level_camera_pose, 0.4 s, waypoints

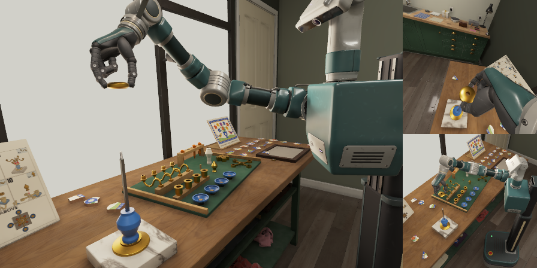R -183 -27 494, 20 93 -30, -84 1 -53, 26, tips 15 18 124, 15 73 125, 6 45 62, -10 43 56, -22 42 51. Base. Camera 399, -1 19 98, 100 4 0
R454493374520593470416501447026t500500500i500500500m500500500r500500500l500500500 B500500500

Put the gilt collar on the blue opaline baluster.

R452534372520593470415502447010t502520496i503480495l501500500
